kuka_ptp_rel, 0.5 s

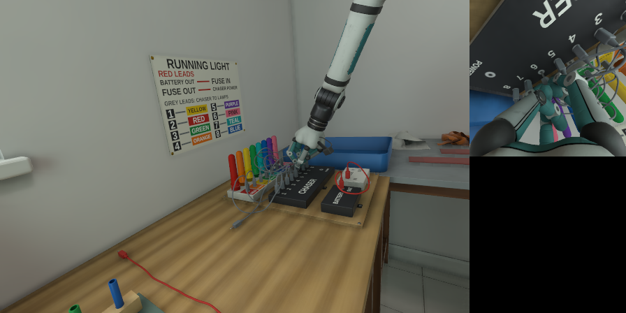R joints 31 39 110 65 15 -90, 602 -253 65, 46 0 -89, 89 -3 46, 23, tips 0 31 92, 11 -1 142, 10 -6 122, 7 -15 110, -11 -2 144. Torso joints 660. Base. Camera 308 489 319, 59 -77 -24, -80 -58 -13

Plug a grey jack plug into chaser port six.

PTP_REL {A1 1.80, A2 -0.47, A3 4.48, A4 30.33, A5 2.17, A6 -32.05}
GRIP(23.9)
